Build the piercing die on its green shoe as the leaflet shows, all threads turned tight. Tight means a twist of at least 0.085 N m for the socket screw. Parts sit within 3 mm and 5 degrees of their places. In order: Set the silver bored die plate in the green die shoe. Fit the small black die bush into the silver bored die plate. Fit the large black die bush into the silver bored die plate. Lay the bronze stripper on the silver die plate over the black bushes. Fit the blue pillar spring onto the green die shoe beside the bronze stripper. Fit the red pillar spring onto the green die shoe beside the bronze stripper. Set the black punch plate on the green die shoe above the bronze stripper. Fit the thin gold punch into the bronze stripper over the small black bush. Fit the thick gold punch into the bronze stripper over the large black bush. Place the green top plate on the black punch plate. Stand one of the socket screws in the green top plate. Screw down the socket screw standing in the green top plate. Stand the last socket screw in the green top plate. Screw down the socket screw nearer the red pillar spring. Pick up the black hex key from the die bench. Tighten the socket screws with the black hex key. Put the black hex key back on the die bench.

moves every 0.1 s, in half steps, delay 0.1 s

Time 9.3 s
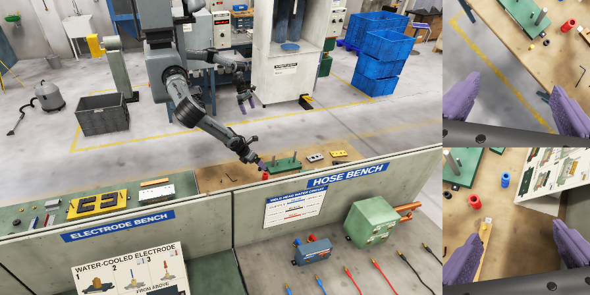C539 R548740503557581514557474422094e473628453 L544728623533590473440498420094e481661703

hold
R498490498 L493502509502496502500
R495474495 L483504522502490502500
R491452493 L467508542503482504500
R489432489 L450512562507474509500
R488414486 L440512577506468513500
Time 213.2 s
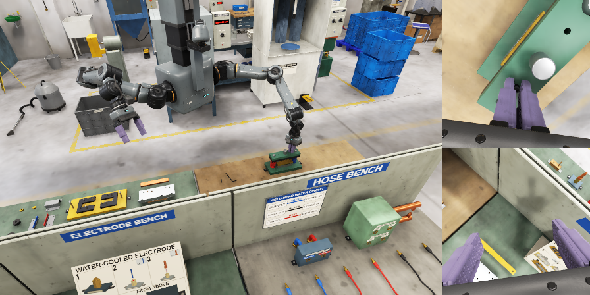C539 R410666466541581457460474412094e335633551 L613781578500600500437500578014e582669631

hold
hold
hold
hold
hold
L500500500500454500500
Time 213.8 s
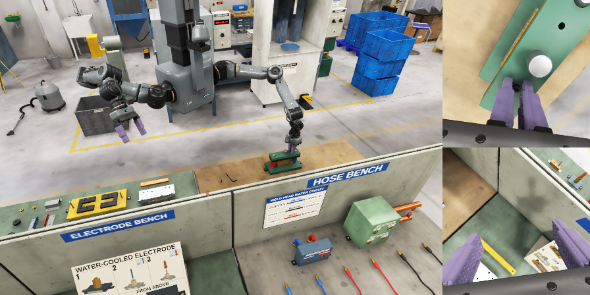C539 R410666466541581457460474412094e335633551 L613781578500600500439500579013e582668631

L500500500500408500500
L500502502500392500500
L500500500500390500500
L500500500500390500500
L500500500500392500500
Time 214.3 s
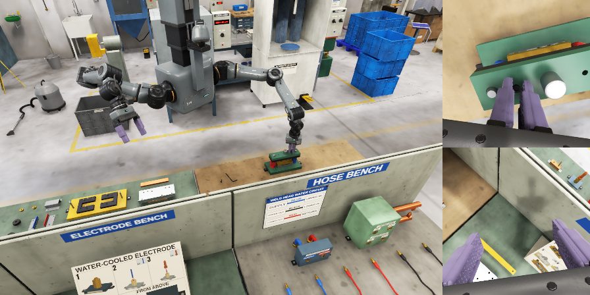C539 R410666466541581457460474412094e335633551 L613781578500600500400500494013e583675635

L500500500500392500500
L500500500500392500500
L500500500500392500500
L500502500500390500500
L500502500500390500500
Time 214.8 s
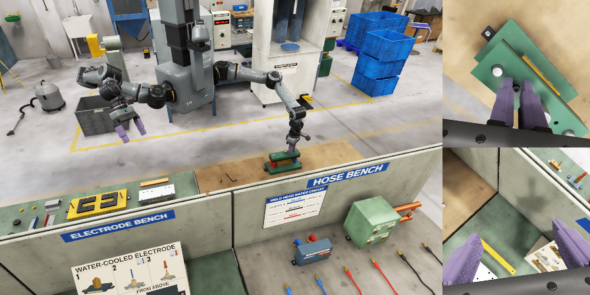C539 R410666466541581457460474412094e335633551 L613781578500600499454499411013e582681638

L500500500500390500500e500512502
L500498500500392500500
L500500500500392500500
L500502502502390500500
L500500500502392500500
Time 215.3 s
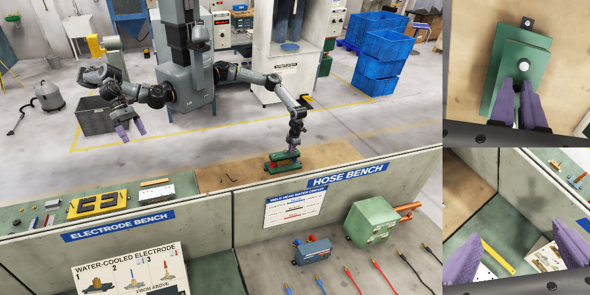C539 R410666467541581457460474412094e335633551 L613781579500600500554500416013e582685639

L500500498500392500500
L500500500500390500500
L500500502500392500500
L500500498500392500500
L500500500500392500500e498506500
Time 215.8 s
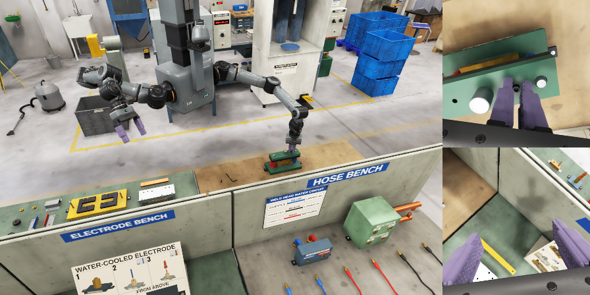C539 R410666467541581457460474412094e335633551 L613781578500600500600500503013e581690639

L500500500500392500500e500498500
L500500500500390500500
L500500500500390500500e500500500
L498502500500390500500
L500498500500392500500
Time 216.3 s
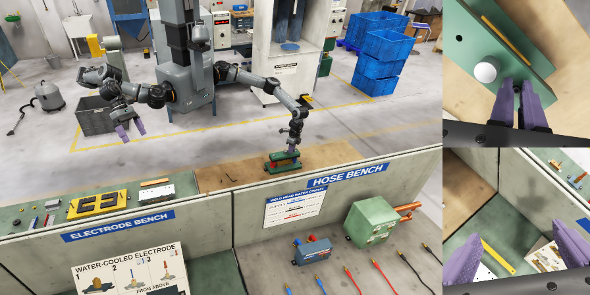C539 R410666466541581457460474412094e335633551 L613781578500600500548500588013e580691639

L500500502500392500500e498510500
L500500498500398500500
L500502498500436500500
hold
hold
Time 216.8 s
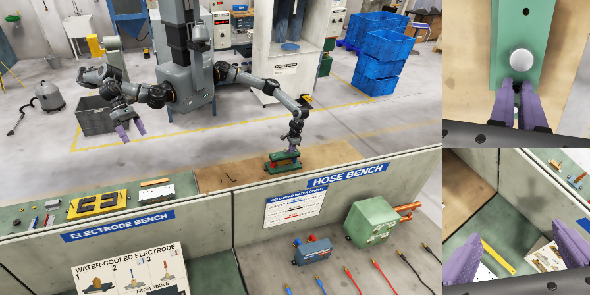C539 R410666466541581457460474412094e335633551 L613782578500600500480500598013e580693639

L500498500500500500487
hold
hold
hold
hold
hold
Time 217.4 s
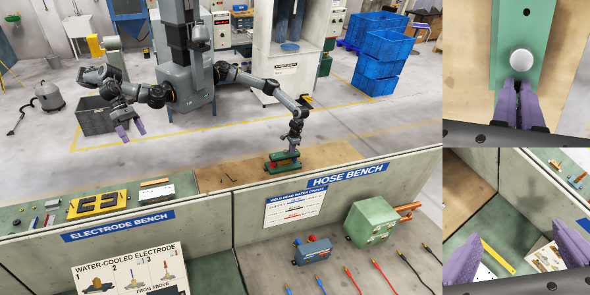C539 R410666466541581457460474412094e335633551 L613781578500600500480500598009e580693639

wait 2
L500500500500546500500
L500500500500594500500
L500500500500608500500
L500500500500608500500e506480499
L500500500500608500500
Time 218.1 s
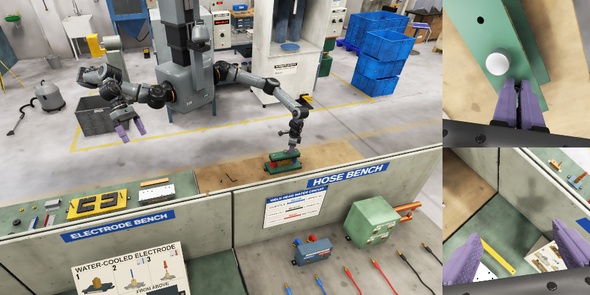C539 R410666467541581457460474412094e335633551 L613781578500600500553500585009e581690639

L500500500500610500500
L500500500500610500500
L500500500500608500500
L500500500500608500500
L500500500500610500500e505478495
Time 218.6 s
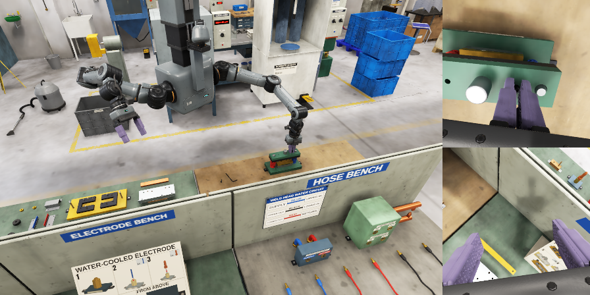C539 R410666466541581457460474412094e335633551 L613781578500600500600500497009e582686639

L500500500500610500500
L500500500500608500500
L500500500500608500500
L500500500500610500500
L500500500500610500500
